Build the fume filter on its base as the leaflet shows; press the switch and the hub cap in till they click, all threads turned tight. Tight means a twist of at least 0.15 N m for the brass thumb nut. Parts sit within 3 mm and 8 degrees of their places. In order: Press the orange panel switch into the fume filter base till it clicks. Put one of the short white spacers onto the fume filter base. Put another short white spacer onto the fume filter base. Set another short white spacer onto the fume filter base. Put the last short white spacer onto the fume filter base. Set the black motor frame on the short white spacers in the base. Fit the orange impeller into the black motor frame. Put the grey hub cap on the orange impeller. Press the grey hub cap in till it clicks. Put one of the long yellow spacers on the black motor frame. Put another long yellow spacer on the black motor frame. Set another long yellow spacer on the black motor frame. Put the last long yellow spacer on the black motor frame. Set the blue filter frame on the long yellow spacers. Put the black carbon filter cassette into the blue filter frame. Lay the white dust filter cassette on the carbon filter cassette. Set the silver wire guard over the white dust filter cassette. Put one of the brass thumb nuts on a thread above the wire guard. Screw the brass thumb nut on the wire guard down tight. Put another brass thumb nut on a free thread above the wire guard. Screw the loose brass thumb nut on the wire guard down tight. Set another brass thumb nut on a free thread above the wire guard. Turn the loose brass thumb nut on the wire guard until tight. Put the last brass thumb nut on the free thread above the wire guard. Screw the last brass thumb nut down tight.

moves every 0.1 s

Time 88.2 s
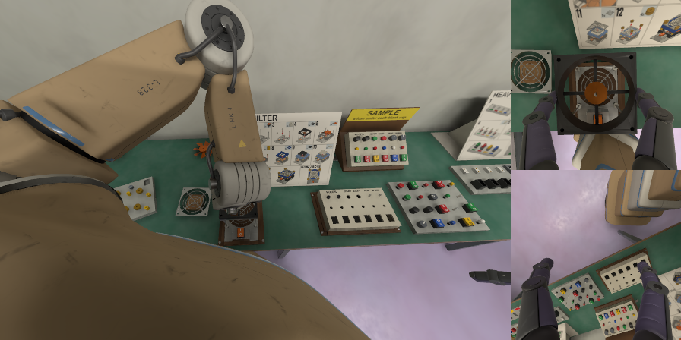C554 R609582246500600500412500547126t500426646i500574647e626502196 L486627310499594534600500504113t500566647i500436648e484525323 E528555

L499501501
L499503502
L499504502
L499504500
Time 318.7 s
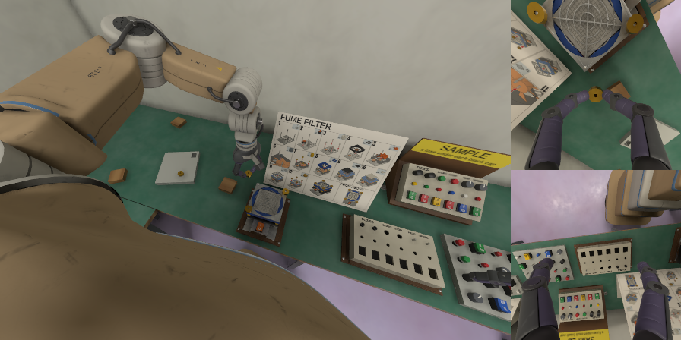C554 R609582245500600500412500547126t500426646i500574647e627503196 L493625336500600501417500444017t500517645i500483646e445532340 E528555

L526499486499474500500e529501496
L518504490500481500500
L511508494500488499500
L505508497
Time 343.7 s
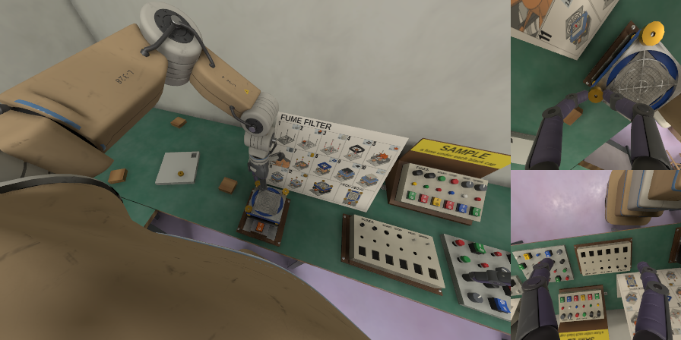C554 R609582245500600500412500547126t500426646i500574647e627503195 L502636331499600500527500404018t500518645i500483646e462528336 E528555

L498499499500539499500t500503500i500497500
L498499500t500505500i500496500
Lt500506500i500495500
L499499500500500500500t500503500
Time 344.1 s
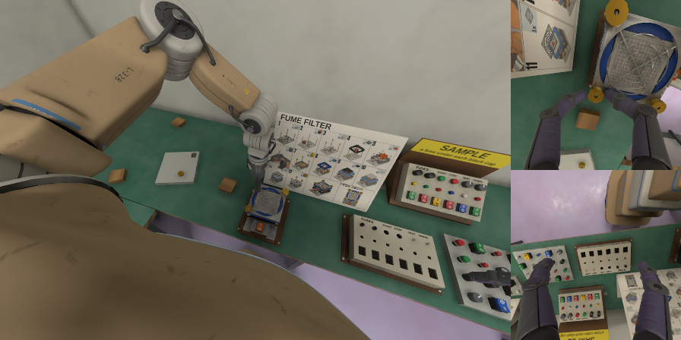C554 R609582245500600500412500547126t500426646i500574647e627503196 L502636332500600500493500400028t500523646i500478647e463527335 E528555

hold
L498499499500496500500
L498499499500475500500
L499499500500452500500t500501501
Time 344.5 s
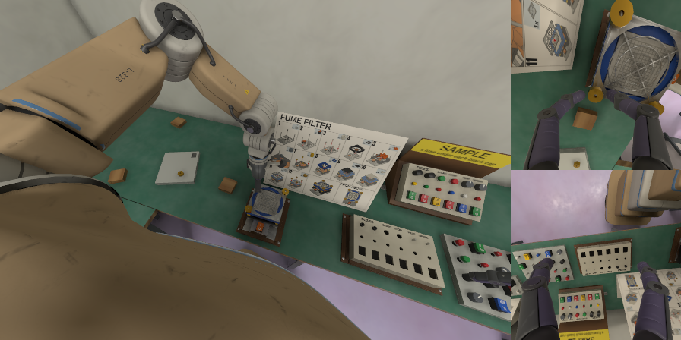C554 R609582245500600500412500547126t500426646i500574647e627503196 L502636331500600500499500400031t500524646i500476647e462527336 E528555

L499498500500440500500
L498498500500436500500
L498499499501437500500
L499499499501438500500e496510501
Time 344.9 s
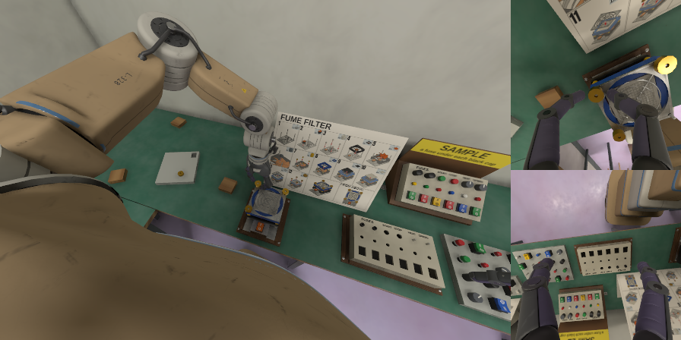C554 R609582245500600500412500547126t500426646i500574647e627503196 L502636332500600500574500433032t500525647i500476647e459533337 E528555

L499499499500438500500
L499498499500437500500
L498499499500437500500
L499499500501436500500
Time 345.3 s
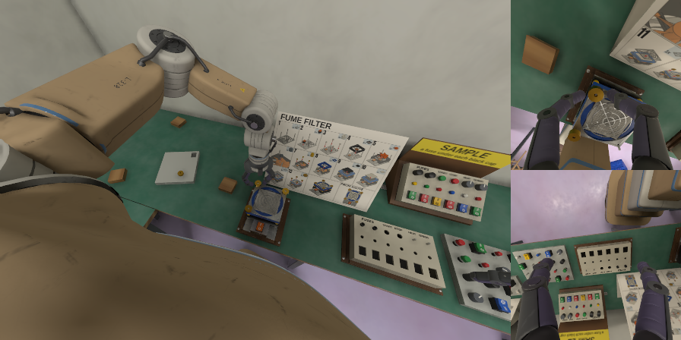C554 R609582245500600500412500547126t500426646i500574647e627503195 L502635331500600500599500514032t500525647i500476647e457537338 E528555

L499499500500436500500
L499499500500436500500e498509500
L498499499500436500500
L499499499500437500500
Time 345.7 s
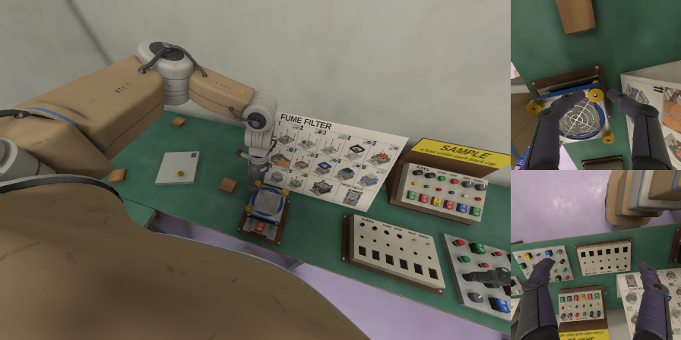C554 R609582245500600500412500547126t500426646i500574647e627503196 L502635332500600500540500591032t500525647i500476647e455541338 E528555

L499499499500437500500e499503500
L499499499500437500500e502498500
L499499499501436500500e504497499
L498499499500436500500
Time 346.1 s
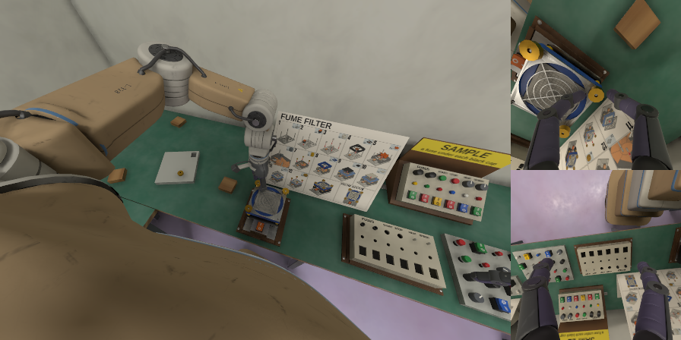C554 R609582245500600500412500547126t500426646i500574647e627503195 L502635331500600500464500593032t500525647i500476647e455541338 E528555

L498499500500436500500e500499500
L498499500500436500500
L499498500500436500500e502498500
L499499499500437500500
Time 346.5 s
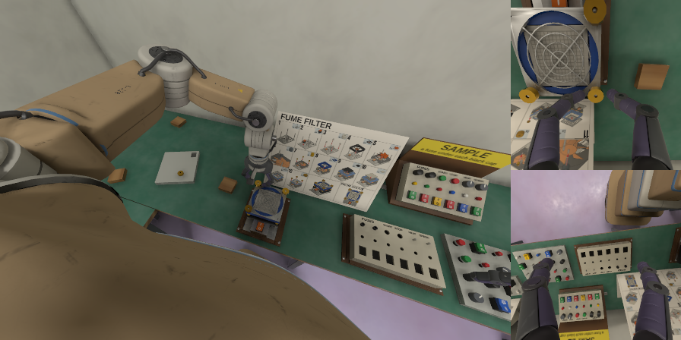C554 R609582245500600500412500547126t500426646i500574647e627503195 L502635332500600500402500518032t500525647i500476647e455542338 E528555

L499499499500438500500e502498500
L498499499500437500500t500494500i500505500
L499498500501437500500e500504499
L499499499501441500500t500494500i500505500
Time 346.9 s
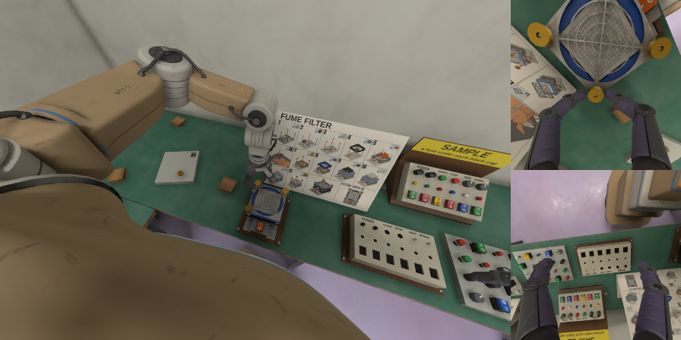C554 R609582245500600500412500547126t500426646i500574647e627503195 L502635332499600500424499435025t500521647i500479647e455543338 E528555

L499499500500462500500t500494500i500505500
L498500499t500499500i500505500
Lt500495498i500506498
Lt500488495i500515494
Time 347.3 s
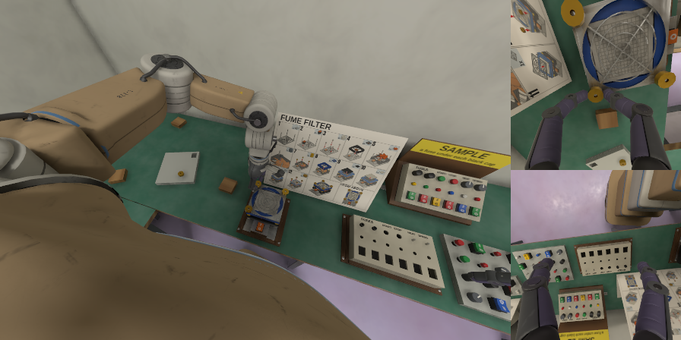C554 R609583245500600500412500547126t500426646i500574647e627503196 L502636332499600500450499413021t500519647i500481647e454545338 E528555

L499499500500504499500t500482492i500524489
L499499500500524499500t500482492i500525488
L499498500500547500500t500481492i500525488e505490500
L499498499500560500500
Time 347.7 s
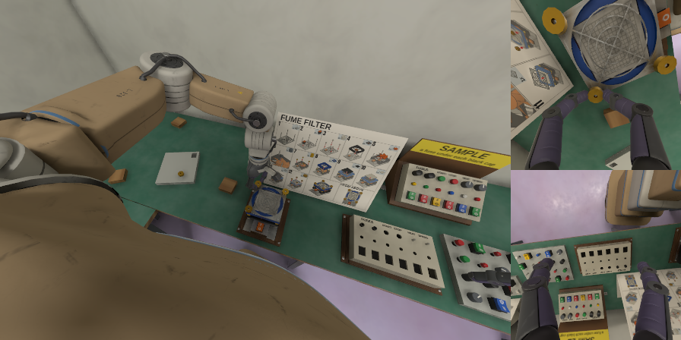C554 R609583245500600500412500547126t500426646i500574647e627503196 L502636332500600500425499434017t500517646i500483646e455544338 E528555

L499498499500563500500t500482492i500525489
L499498499500562500500
L499498500500563500500e506486499
L499498500500563499500
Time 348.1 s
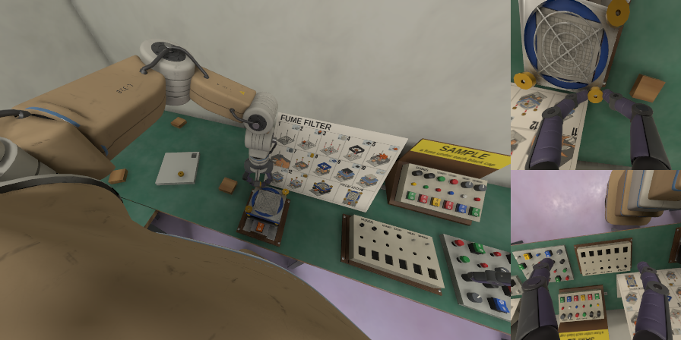C554 R609583245500600500412500547126t500426646i500574647e627504196 L502637331499600500401499516017t500517646i500483646e456540338 E528555

L499498499500563500500
L499499499500563500500
L499499499500563500500e507487497
L499498499500564500500
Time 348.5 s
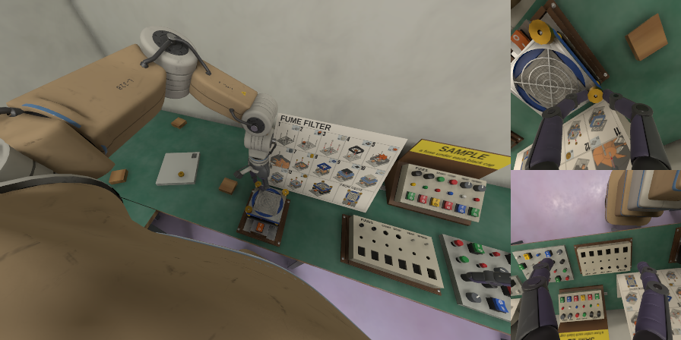C554 R609583245500600500412500547126t500426646i500574647e627504196 L502637332500600500450500587017t500517646i500483646e459535337 E528555

L498498499500563500500
L498498499500563500500
L498499499500563500500e505494498
L499499499500563500500e503498499
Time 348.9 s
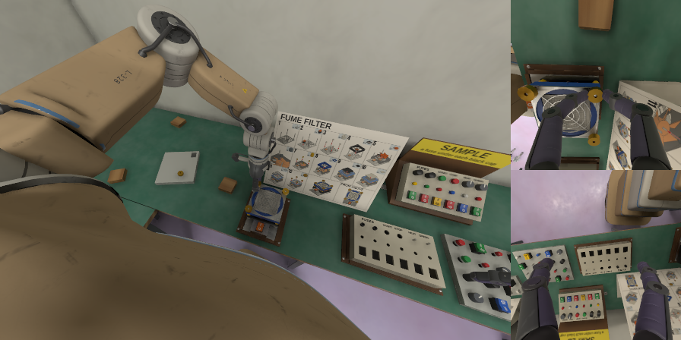C554 R609582245500600500412500547126t500426646i500574647e627503195 L502636331500600500536500593017t500517646i500483646e460530336 E528555

L499498499500564500500e502501499
L499498499500564500500e500504500
L498499499500562500500
L498499500500563500500e501499500
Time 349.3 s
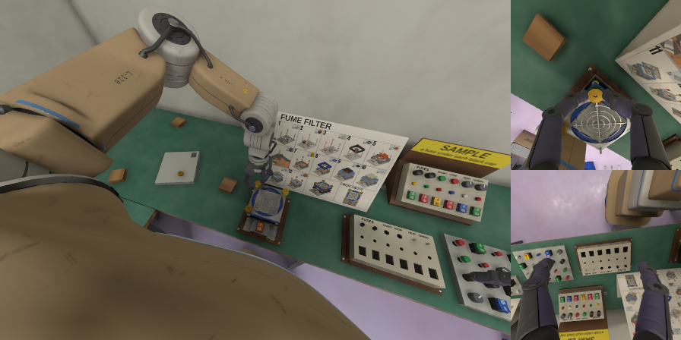C554 R609582245500600500412500547126t500426646i500574647e627503195 L502636331500600500595500531017t500517646i500483646e461530336 E528555

L498499499500564500500
L498499500500563500500e500502500
L498499500500563500500e500502500
L498499500500562500500e500503500
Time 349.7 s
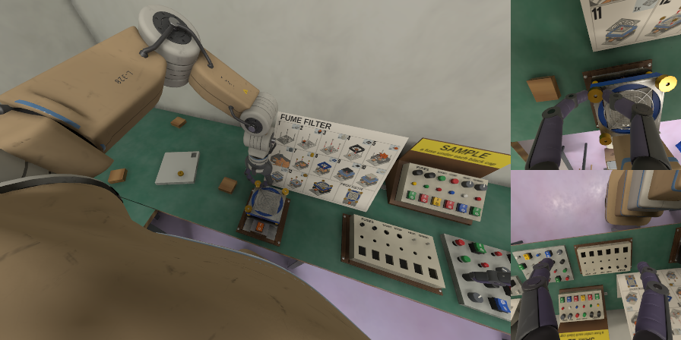C554 R609582245500600500412500547126t500426646i500574647e627503196 L502636332500600500584500445017t500517646i500483646e461530336 E528555

L498499500500563500500t500487495i500519492
L499499500500563500500t500495499i500507498
L499498500500558500500t500501500i500499500
L498499500500537500500t500503500i500497500
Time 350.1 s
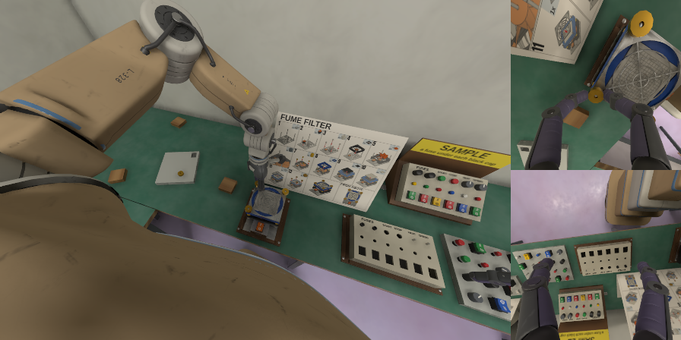C554 R609582246500600500412500547126t500426646i500574647e627503196 L502636332500600500522500402019t500518646i500482647e463527336 E528555

L497499499500516500500t500504499i500496500
L498499500t500505499i500494500
Li500496500
L499499499500496500500t500502500
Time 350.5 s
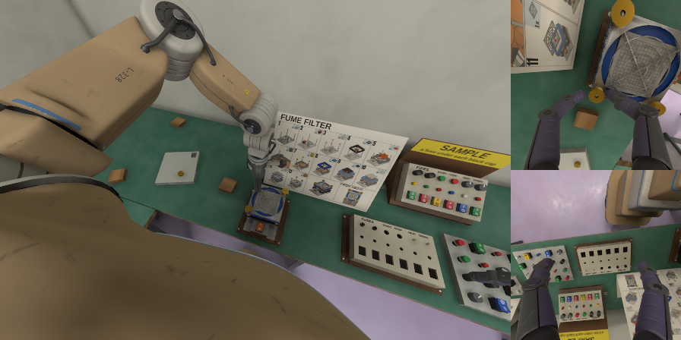C554 R609582245500600500412500547126t500426646i500574647e627503196 L502636332500600500498500400031t500524646i500476647e463526335 E528555

L499499499500477500500
L499498499500455500500
L499498500500443500500
L499499499500441500500
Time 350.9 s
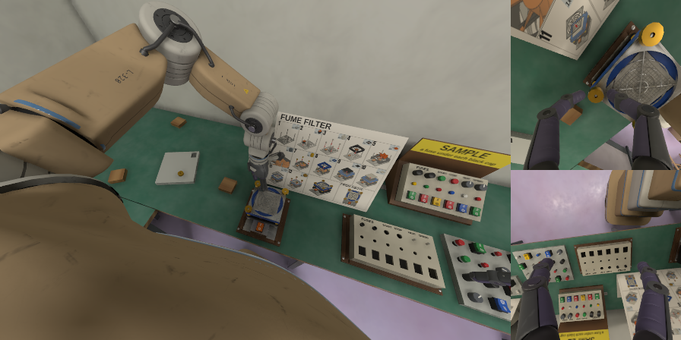C554 R609582245500600500412500547126t500426646i500574647e627503196 L502636332499600500538500408032t500525646i500476647e461529336 E528555

L499499500500439499500
L499498499501440500500
L498498499500440500500
L499499499500441500500e496510501
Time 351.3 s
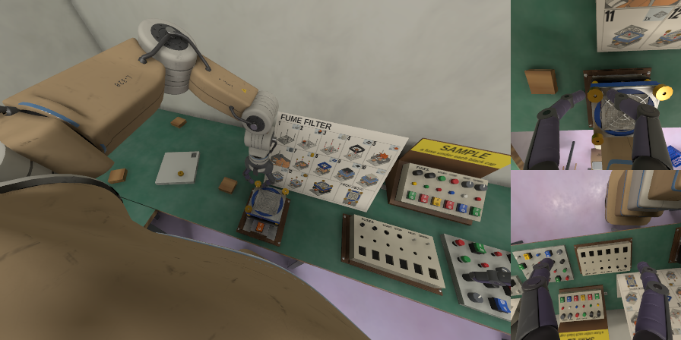C554 R609582245500600500412500547126t500426646i500574647e627503196 L502635332500600500598500478032t500525646i500476647e458535337 E528555

L498499500500440500500
L499499500501440500500
L499499499501439500500
L499499499500440500500t500496500i500505500
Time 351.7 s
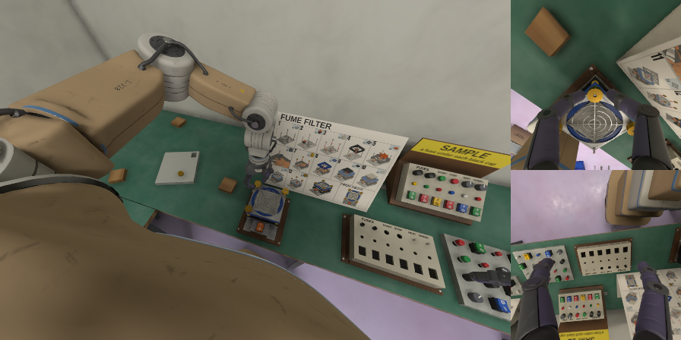C554 R609582245500600500412500547126t500426646i500574647e627503195 L502635332500600500581500559032t500525646i500476647e456539338 E528555

L498499499500440500500
L498499499500445500500t500496500i500505500e498506500
L499499499500464500500t500496500i500505500
L499499500500485500500t500496500i500505500
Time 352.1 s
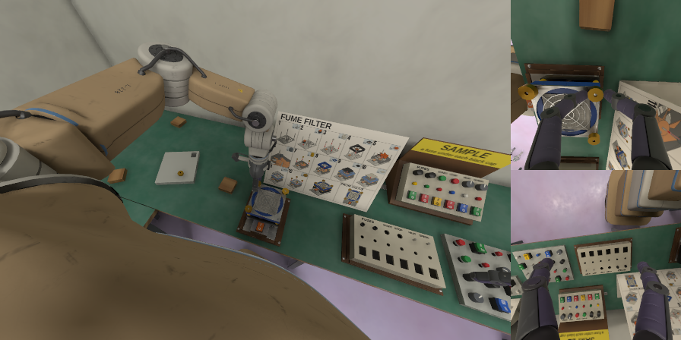C554 R609582245500600500412500547126t500426646i500574647e627503195 L502635332500600500522500598022t500520646i500481647e455541338 E528555

Lt500496501i500500499
Lt500496499i500508497
L499499499500503500500t500488495i500522491
L499499499500515500500t500480490i500533484
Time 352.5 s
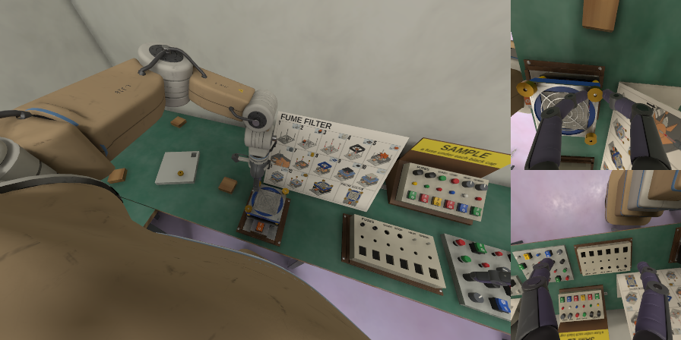C554 R609582245500600500412500547126t500426646i500574647e627503195 L502635332500600500519500598019t500517646i500481647e455542338 E528555

L499499499500525500500t500479489i500534482
L499498500500520500500t500478489i500534482
hold
hold
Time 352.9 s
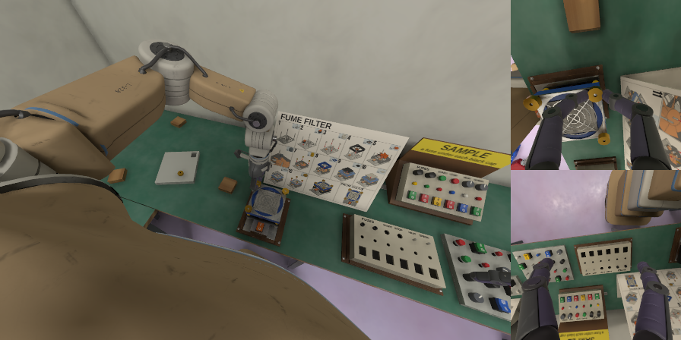C554 R609582245500600500412500547126t500426646i500574647e627503195 L502635332499600500543501590017t500516645i500483646e456541338 E528555

hold
hold
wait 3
L498498500500513499500
L498498500500524499500
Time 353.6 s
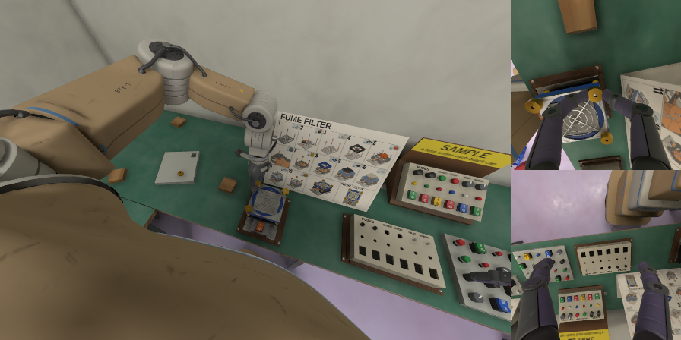C554 R609582245500600500412500547126t500426646i500574647e627503195 L502635332500600500553500585017t500516645i500483646e455540338 E528555

L498498500500529500500
L499498499500528500500
L499498499500518500500
L499498500500508500500
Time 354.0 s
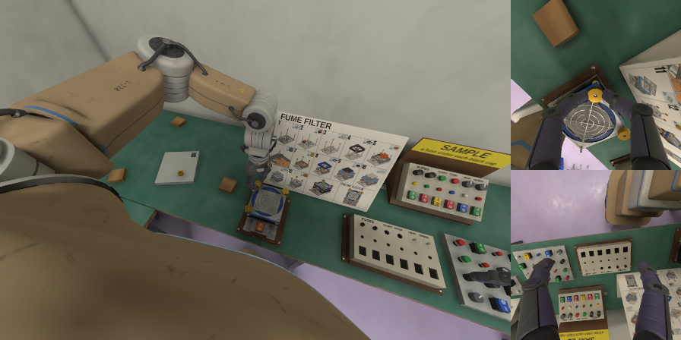C554 R609582245500600500412500547126t500426646i500574647e627503195 L502635332500600500576501565017t500516645i500483646e456539338 E528555

hold
hold
L499497499t500483493i500527488
Lt500494498i500510497
Lt500501500i500499500
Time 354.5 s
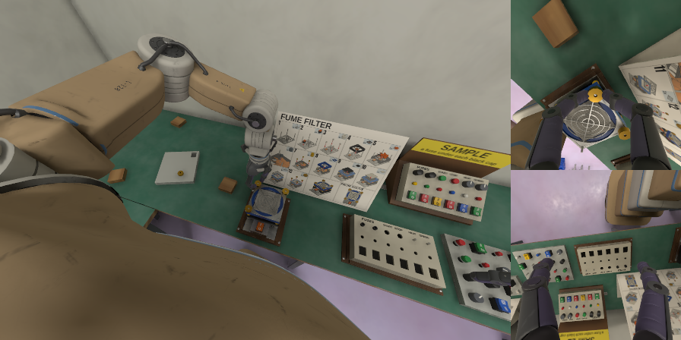C554 R609582245500600500412500547126t500426646i500574647e627503195 L502635332499600500576501565018t500517646i500482647e456539338 E528555

Lt500503500i500497500
Lt500504500i500496500
L498498500t500506500i500495500
Lt500504500
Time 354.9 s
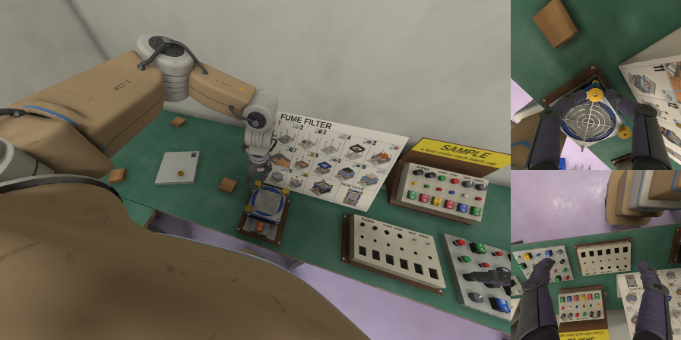C554 R609582245500600500412500547126t500426646i500574647e627503195 L502634332500600500576501565029t500523646i500477647e456538338 E528555

Li500498500
L498498499
L498494499
L496490500
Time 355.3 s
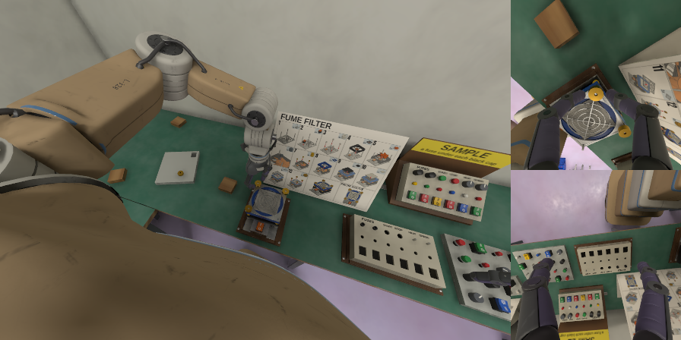C554 R609582245500600500412500547126t500426646i500574647e627503195 L502634332500600500576501564031t500524646i500476647e456538338 E528555

L490486502500499500500
L481485504500498500500t500502500i500499500
L468487508500496500500
L456494510500495500500t500501500
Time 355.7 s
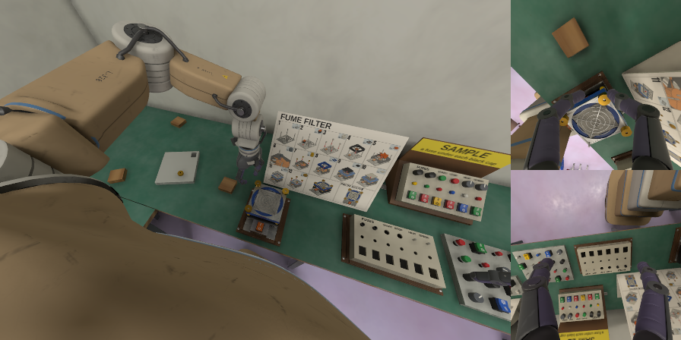C554 R609582245500600500412500547126t500426646i500574647e626503196 L493628334500600500574500567034t500526646i500475647e448534340 E528555

L445500513500493500500
L439504515500493500500e444499499
L437507516500493500500e443500493
L437508516500493500500e444503489
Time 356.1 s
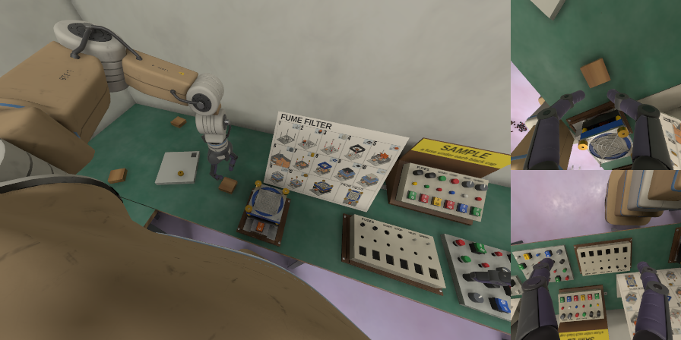C554 R609582245500600500412500547126t500426646i500574647e627503195 L472630340500600500568500574034t500526646i500475647e425534339 E528555

L436508516500492500500e446503485
L437508516500493500500
L437508516500493500500
L439508515500493501500
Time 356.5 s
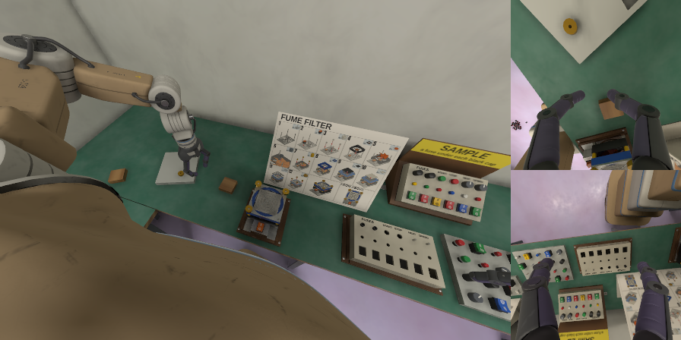C554 R610582246500600500412500547126t500426646i500574647e627503196 L443635348501600499558500581034t500526646i500475647e403536331 E528555

L444508514501493501500
L450508512501494501500
L458509510501495500500
L467510508501496500500
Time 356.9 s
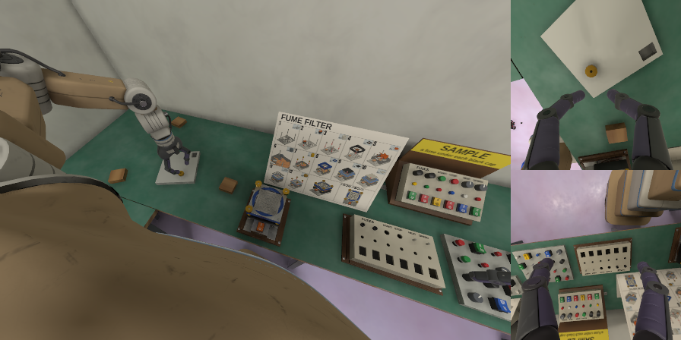C554 R610582246500600500412500547126t500426646i500574647e627503196 L423639353501600500552500586034t500526646i500475647e392538323 E528555

L478512505
L487512503500498501500
L494509501
L498506500
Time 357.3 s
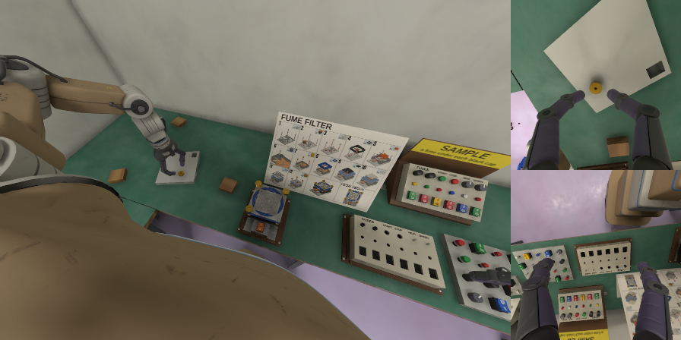C554 R610582246500600500412500547126t500426646i500574647e627503196 L418644355500600500550500587034t500526646i500475647e391539322 E528555

hold
hold
hold
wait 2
L502498498
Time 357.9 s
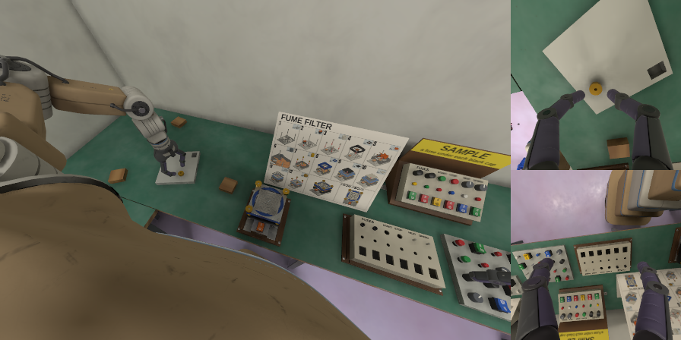C554 R610582246500600500412500547126t500426646i500574647e627503196 L418645355500600500550500587034t500526646i500475647e391540323 E528555

hold
hold
L500500499
L500505499
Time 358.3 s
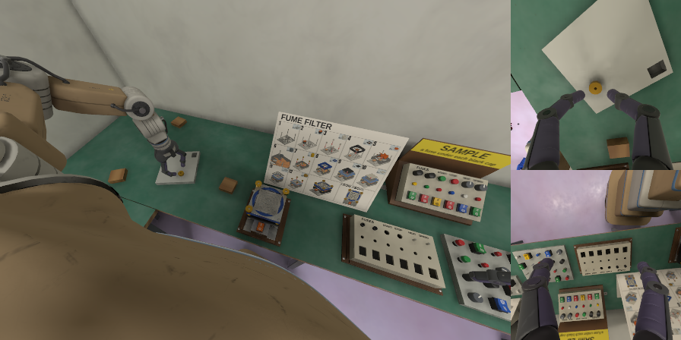C554 R610582246500600500412500547126t500426646i500574647e627503196 L419645355500600500550500587034t500526646i500475647e391540323 E528555

L500510498
L501511498
L501511498t500495500i500506499
L500508499
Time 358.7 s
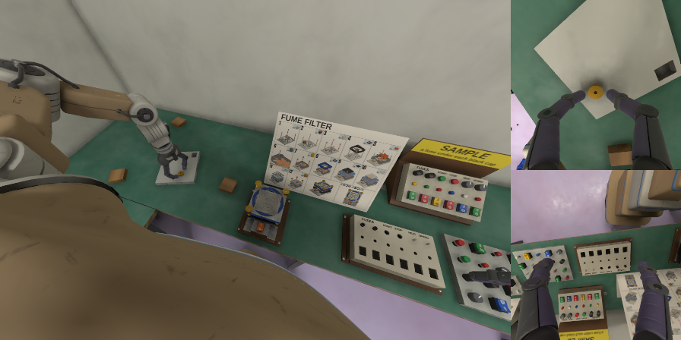C554 R610582246500600500412500547126t500426646i500574647e627503196 L419650354500600500550500587028t500523646i500478647e393542324 E528555

L499505499t500495500i500506500
Lt500495500i500505500
L500500499t500495500i500505500
Lt500499500i500502500
